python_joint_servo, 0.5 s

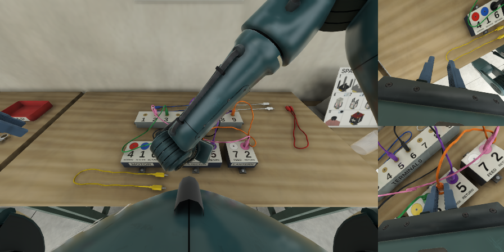R joints 128 -9 -123 123 84 -79 156, 368 -41 86, 61 -36 -71, -52 -86 -1, 14. L joints 129 100 -98 118 106 -102 -18, 322 420 211, 25 -22 -94, -66 -75 0, 30. Torso joints 354. Base. Head 0 46. Camera 110 0 433, 70 0 -72, 0 -100 0
right.servo_j([2.236, -0.165, -2.146, 2.142, 1.474, -1.382, 2.730])
right.gripper.move(0.014)
left.servo_j([2.250, 1.753, -1.703, 2.063, 1.852, -1.781, -0.318])
left.gripper.move(0.030)
torso.move(0.354)
base.move(0.000, 0.000, 0.000)
head.move(0.000, 0.798)

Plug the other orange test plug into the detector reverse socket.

right.servo_j([2.192, -0.140, -2.156, 2.113, 1.434, -1.402, 2.701])
right.gripper.move(0.000)
head.move(0.002, 0.797)
